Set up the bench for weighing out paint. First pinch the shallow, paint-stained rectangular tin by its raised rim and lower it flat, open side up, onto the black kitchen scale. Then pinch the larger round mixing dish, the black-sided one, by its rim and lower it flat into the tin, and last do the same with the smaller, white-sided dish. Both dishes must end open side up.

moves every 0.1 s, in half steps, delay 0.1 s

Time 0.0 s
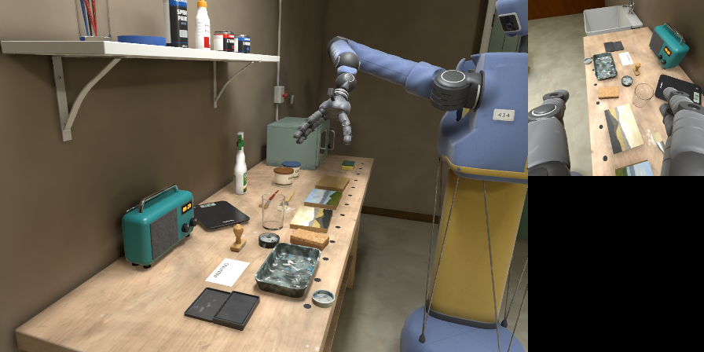C517 R549559563461566435418507557152t500408677i515590678m485590678e591480725

R503498499
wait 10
R503496499
R500496500
Re503494499
R498496499
R498496496e502488497
R495498497e502484492
R493498496e501484494
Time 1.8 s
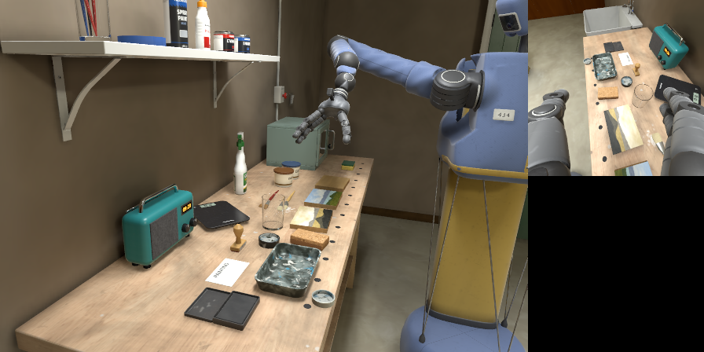C517 R548558563461566435418507556152t500408677i515590678m485590678e591478724

R493496496e501486494
R491496495e500482491
R490496497e502478488
R489498496e501478489
R490498494e501476487
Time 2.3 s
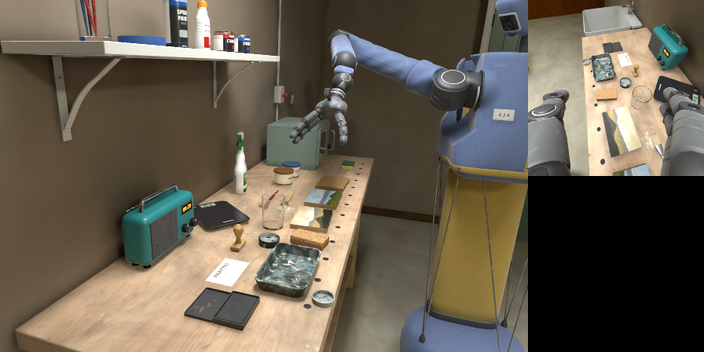C517 R545558562461566435418507557152t500408677i515590678m485590678e591472722

R488496493e500472484
R488496493e500470479
R486496492501500503500e498470478
R484496491e497472477
R485496489e497470477
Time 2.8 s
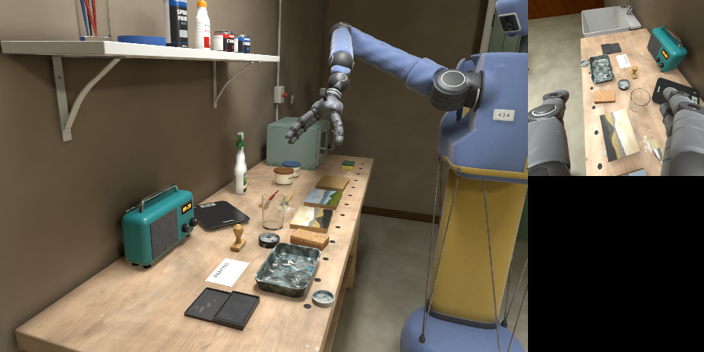C517 R541559560461566436418506557152t500408677i515590678m485590678e591464717

R485498489e497468473
R484498488e496468470
R485496487501498503500e496468470
R483496486e495468468
R484498484e493468464
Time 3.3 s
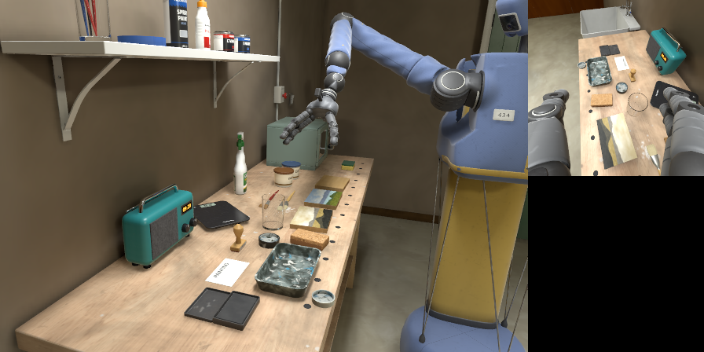C517 R537558557461566436417505556152t500408677i515590678m485590678e591455709

R485498482499498502500e493470464
R487500483501496503500e491472463
R486500480e491472460
R487498479499496502500e492472458
R489500480499496502500e492474458
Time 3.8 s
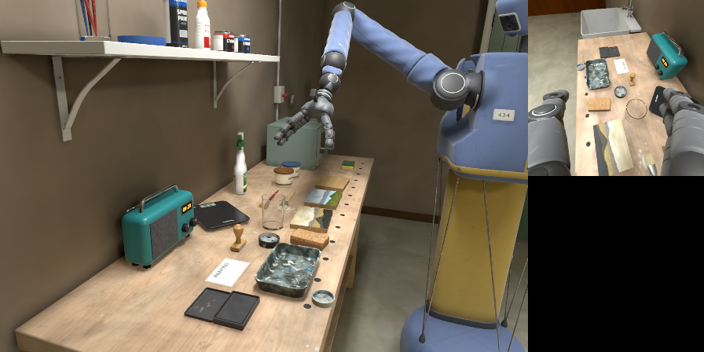C517 R532559551461566435416504554152t500408677i515590678m485590678e589446698

R489500480501496503500e490478457
R490502478501496503500e487480454
R491504476499496502500e487482454
R491502476499496502500e487482454
R492504477501494503500e487484454
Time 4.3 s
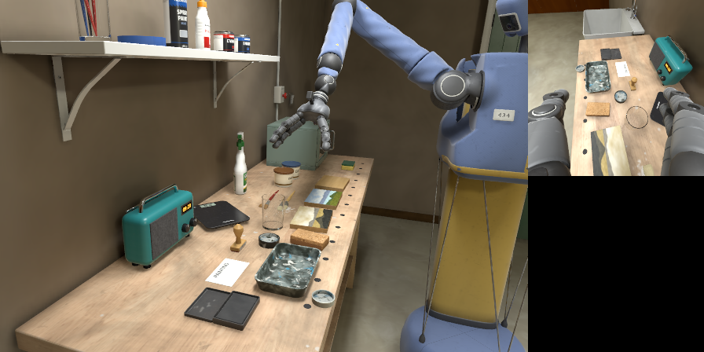C517 R528560545463566434414502551152t500408677i515590678m485590678e588438686

R495506476501494503500e487488454
R498506476499496502500e486490455
R498506476499496502500e486492455
R497506477499494502500e486494455
R499508477500494500500e485496457
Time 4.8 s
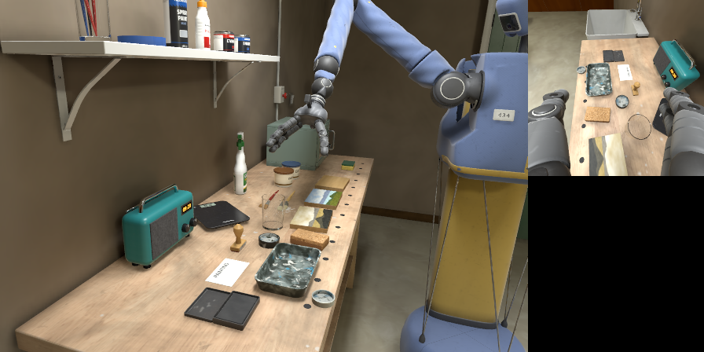C517 R526563538465565433412501547152t500408677i515590678m485590678e586432673

R499506477500494500500e484498459
R500508479e486500460
R501508482499496502500e485502462
R502508480499494502500e486502464
R502506480e485504466
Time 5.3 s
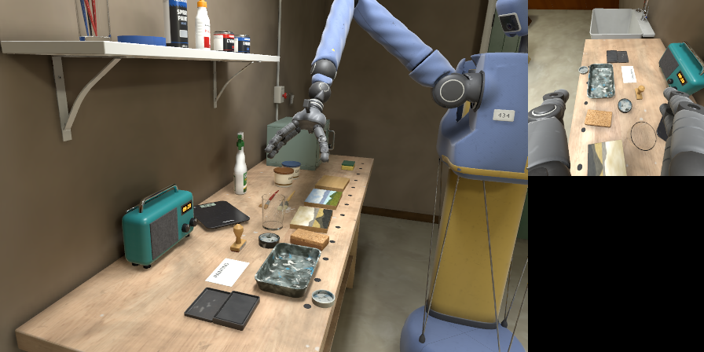C517 R526566532468565432410500543152t500408677i515590678m485590678e584430662

R503508483500496500500e487506470
R503506486500496500500e488506472
R505506487500496500500e488508477
R504504489e487508479
R503502490500498500500e488508481
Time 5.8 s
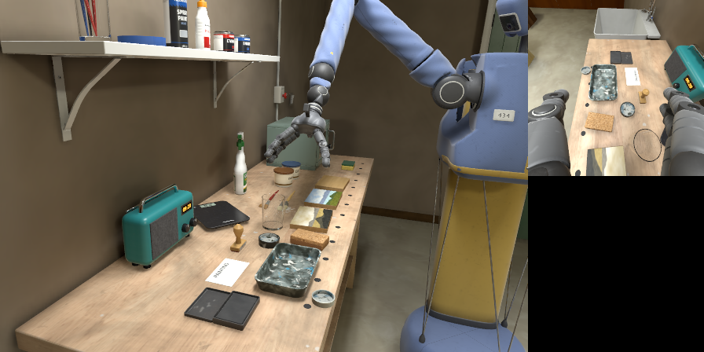C517 R526569527470566431408500539152t500408677i515590678m485590678e583429654

R504502493500498500500e489508482
R505502496500498500500e491508488
R504500498e491508492
R503498499e491510495
Re492510498
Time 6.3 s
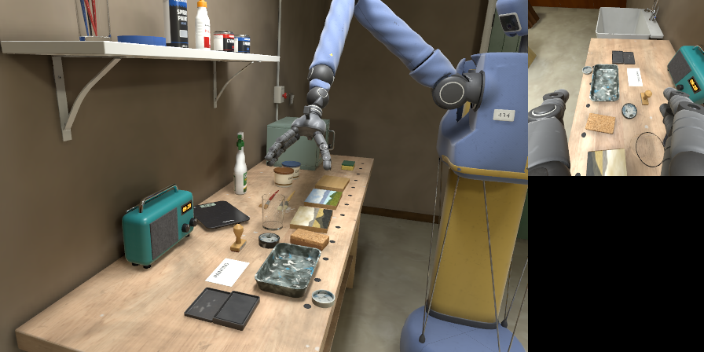C517 R526570525472566430407500538152t500408677i515590678m485590678e582429650

hold
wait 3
R506494501
R506492501
hold
hold
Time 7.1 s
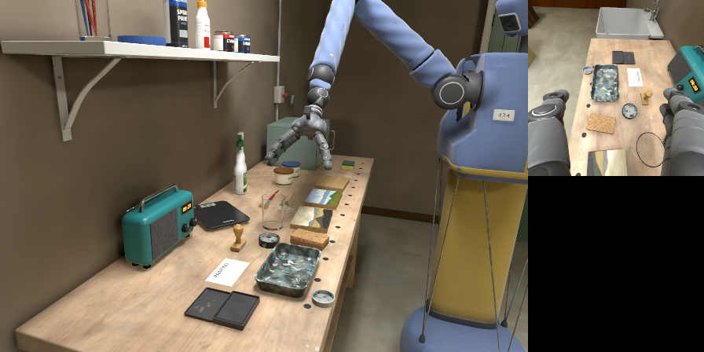C517 R526570525472566430407500538152t500408677i515590678m485590678e582428650

hold
R495514485t500508500i500492500m500492500
R484530468500498500500t500512500i500488500m500488500
R477542455t500511500i500489500m500489500
R477542452499498502500t500509499i500490499m500490499e452554459
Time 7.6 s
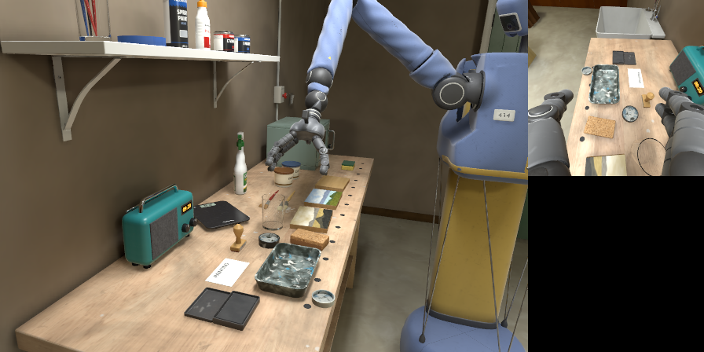C517 R524574520472566430407500537141t500418677i515580679m485580679e579432647

R478540453499498502500t500507499i500489499m500489499e455554458
R480538454t500506500i500489500m500489500e456556461
R481538457499498502500t500506500i500488500m500488500e459556463
R481538457t500507500i500487500m500487500e462556462
R480538459t500508500i500488500m500488500e463556463
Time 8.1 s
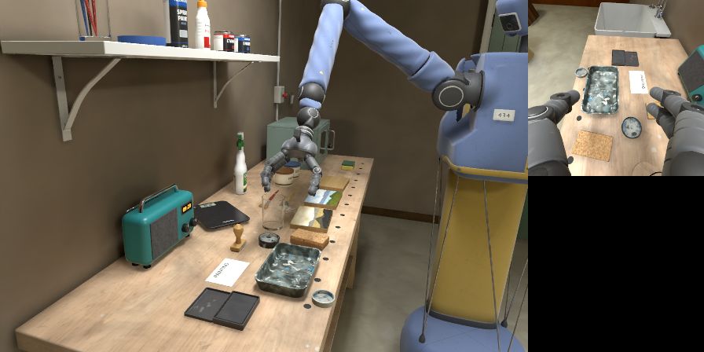C517 R518586507473566430406500535114t500428677i515564678m485564678e569444636

R482536460t500508500i500488500m500488500e467554465
R482534462498498499500t500508500i500488499m500488499e471552463
R484532463t500509500i500488495m500488495e473550462
R483530465499498502500t500510500i500488489m500488489
R485532466t500510500i500486484m500486484
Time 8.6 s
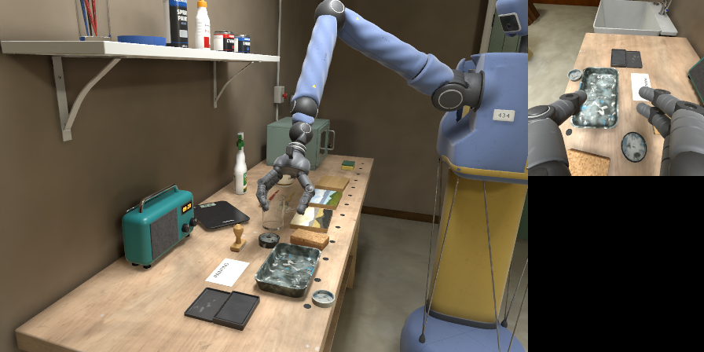C517 R512597496474566429406501534082t500441677i515545675m485545675e562455626

R486530469t500509500i500489487m500489487
R487530470t500511493i500490493m500490493
R486528471t500512488i500491497m500491497
R488526472500498500500t500512484i500494499m500494499
R487524474t500512488i500494500m500494500
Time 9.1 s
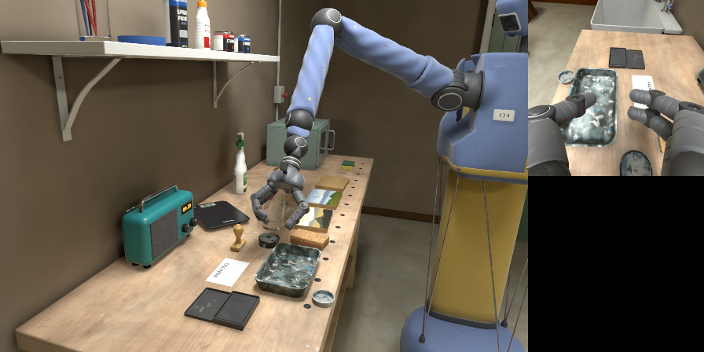C517 R508606488474566429406500534047t500459668i515528660m485528660e559464617

R489524475499498502500t500510493i500495500m500495500
R491524476t500508497
R491522479t500506500
R492522482t500505500
R492520482t500503500
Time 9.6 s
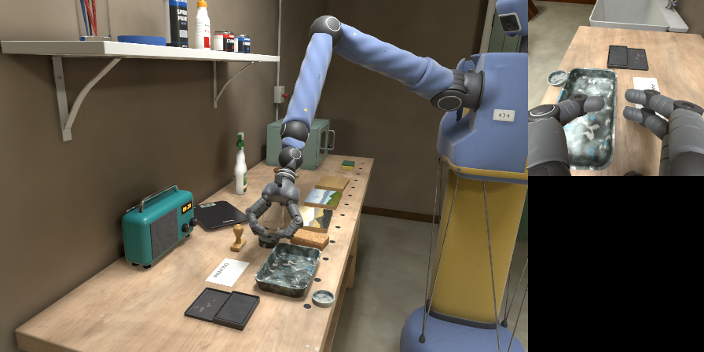C517 R505613481475565428405500532028t500472659i515522660m485522660e557471609

R493520484t500504498i500497499m500497499
R495518485t500501500i500499500m500499500
R497518489500498500500t500503499i500498499m500498499
R498516492t500501501i500502500m500502500
R500508496
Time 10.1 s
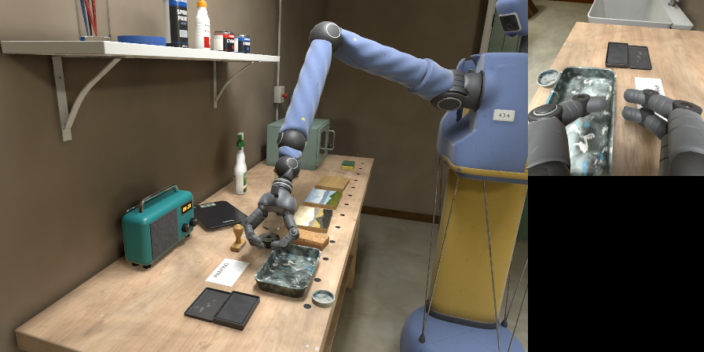C517 R503620477476565428405500532022t500476658i515520660m485520660e556476603

hold
R502496504
hold
hold
hold
R504498500
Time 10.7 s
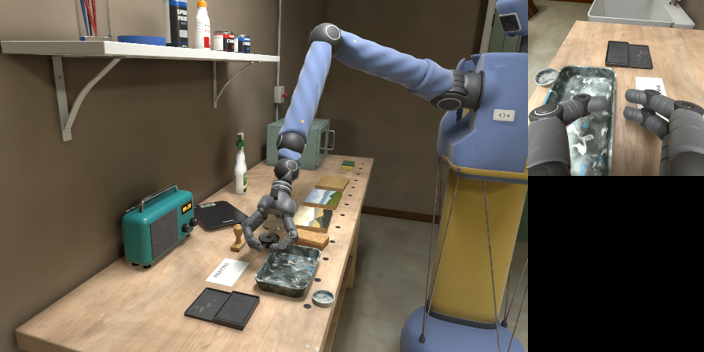C517 R502621476476565428405500532024t500476659i515522660m485522660e556478602

R506502501
R507504504
R509506505
R507506504
R507506504
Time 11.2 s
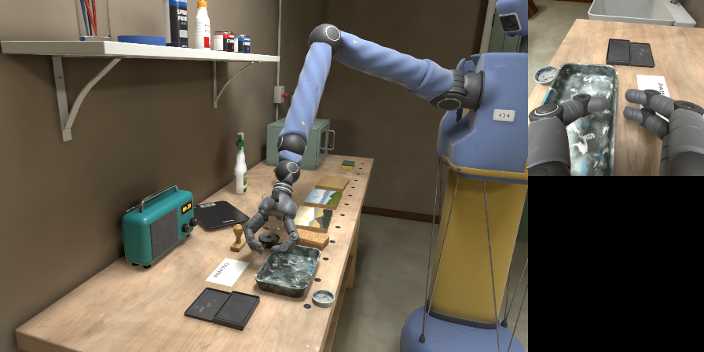C517 R503623477476565428405500532024t500476659i515522660m485522660e555479601

R505506503
R505506503
R503506502
R503508499
R503508499
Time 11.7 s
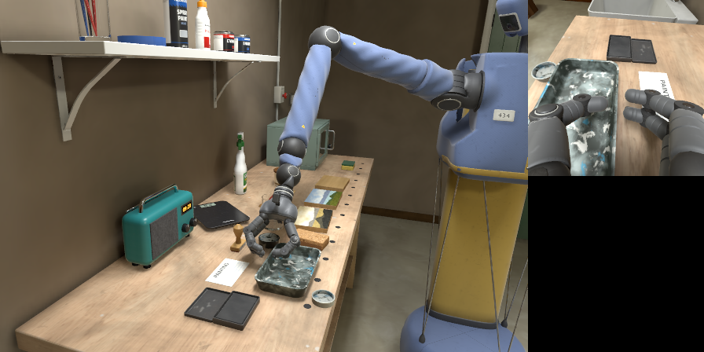C517 R504625477476565428405500532024t500476659i515522660m485522660e555480601

R503508502
R503506502
R502506501
R502506501
R503506502
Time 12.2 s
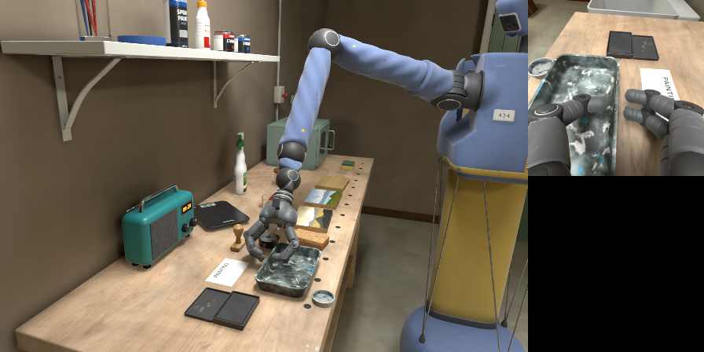C517 R504629477476565428405500532024t500476659i515522660m485522660e555483599

R503508502
R502508501
R502508501
R503506502
R503506502
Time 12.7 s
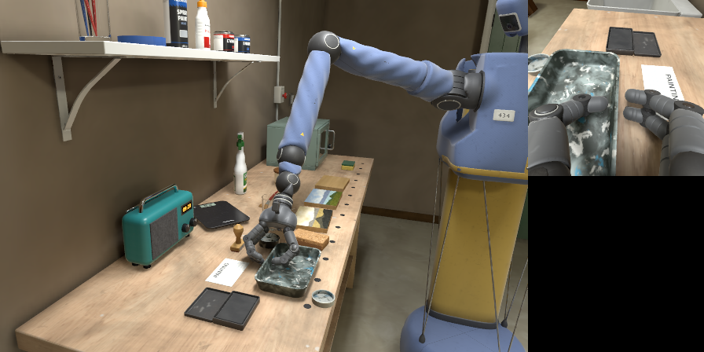C517 R504632477476565428405500532024t500476659i515522660m485522660e554485598

R503508502
R503508502
R503496502m500500501
hold
hold
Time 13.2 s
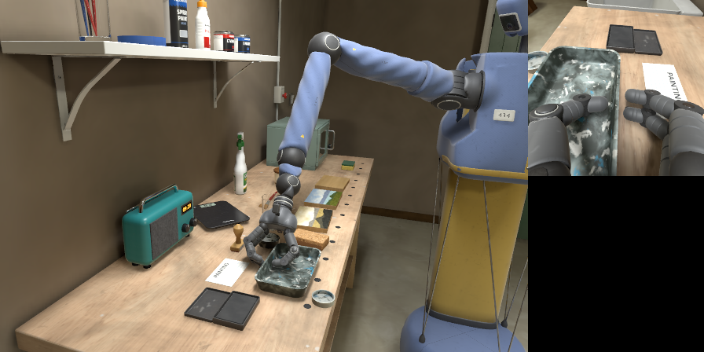C517 R504633477476565428405500531024t500476659i515522660m485523660e554486597

hold
Rm500500501
hold
Rt500503500i500497500m500497501
Rt500505500i500495500m500495500
Rm500495500
Rt500504500i500495500m500495500
Rt500503500i500495500m500495500
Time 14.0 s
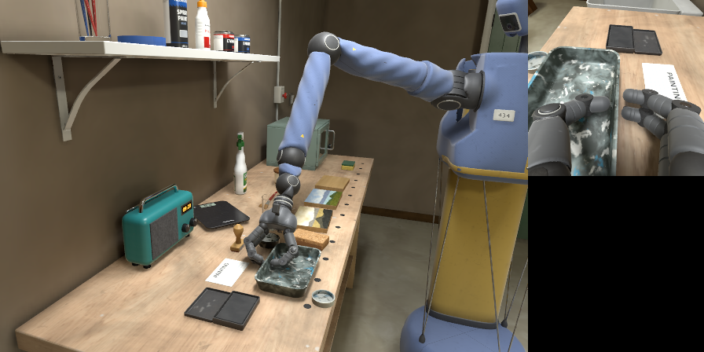C517 R504633477476565428405500532016t500480659i515519660m485519660e554486597

Rt500503500
Rt500503500i500495500m500495500
Rt500504500i500495501m500496501
Rt500504500m500496501
Rt500504500i500495500m500495501
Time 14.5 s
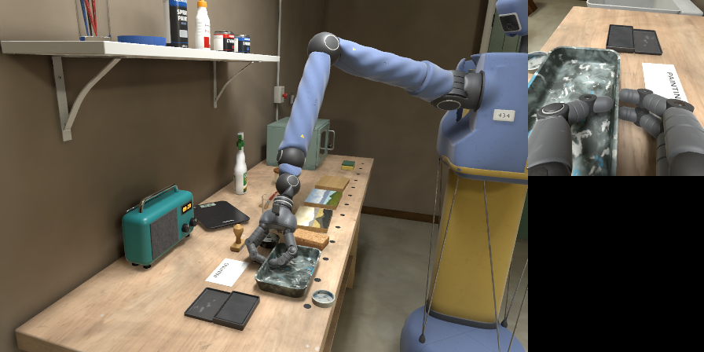C517 R504633477476565428405500532005t500485659i515512660m485513660e554486597

Rt500499499i500500499m500495500
Rt500505496i500495496m500497497
Rt500511492i500489493m500494495
Rt500517489i500485492m500490493
Rt500514491i500487493m500492495
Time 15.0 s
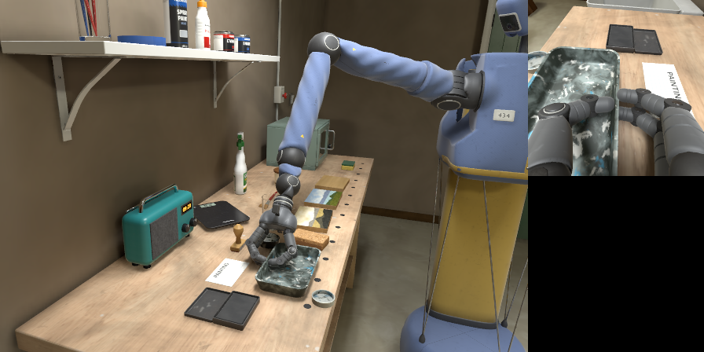C517 R504633477476566428405500532000t500487658i515510659m485508658e554486597

Rt500515490i500486492m500491495
hold
Rt500516490i500485492m500490495
hold
R502494501499500502500
R502480501498500496500
R501464503496502491500
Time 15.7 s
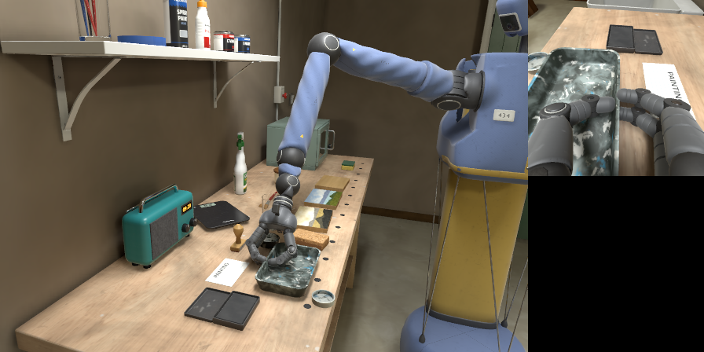C517 R504633477477565428405501532000t500488658i515510660m485507659e554486598

R497442510495504488500
R496426519495508488500t500514490i500488493
R489418540496514491500t500513492i500489494m500491495e507454545
R483418557498518496500m500490495
R478426570500520500500t500515490i500487493m500489494
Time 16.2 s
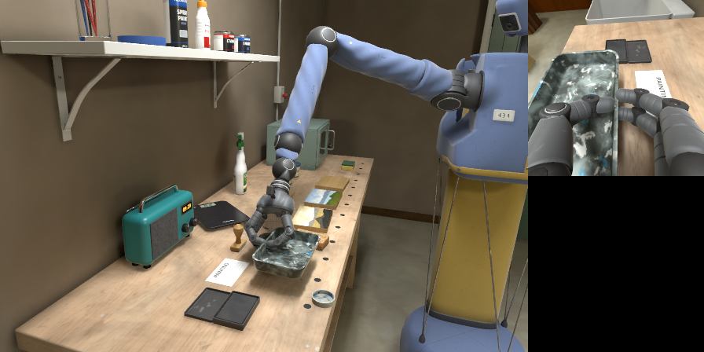C517 R502619481478565427408511537000t500489658i515508659m485508659e554478609

R472436581500520500500
R468442588501522498500
R465448593501522498500
R464448595500522500500
R464454599502522501500
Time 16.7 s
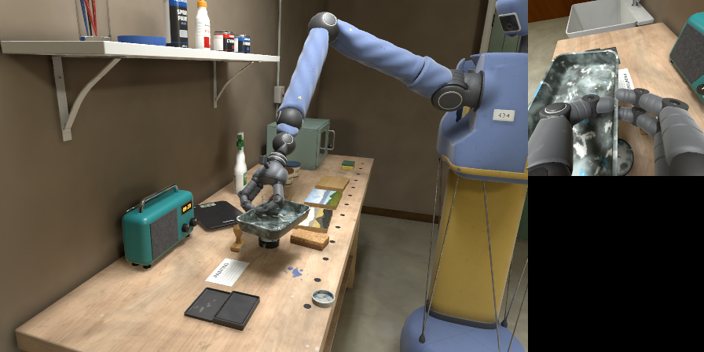C517 R494603502466565432416512554000t500489658i515508659m485508659e557465629

R466456600502522501500
R464458599502522501500e521464540
R463460601500524500500
R461462600500524500500
R462468603500522500500
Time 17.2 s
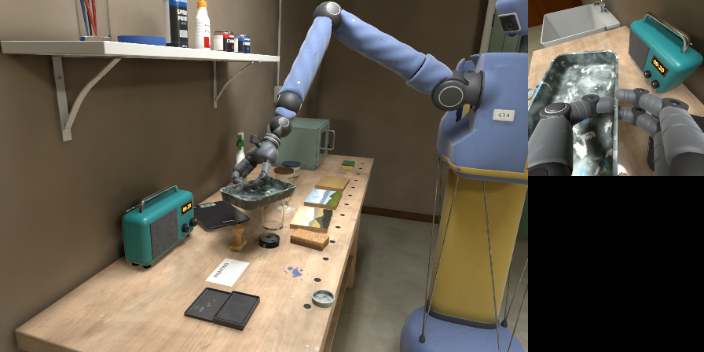C517 R483592528453565440428512569000t500489658i515508659m485508659e564453643

R459472604502522501500
R458480605502522501500
R457488604502524501500
R456502602500524500500e502504517
R453514598500522500500
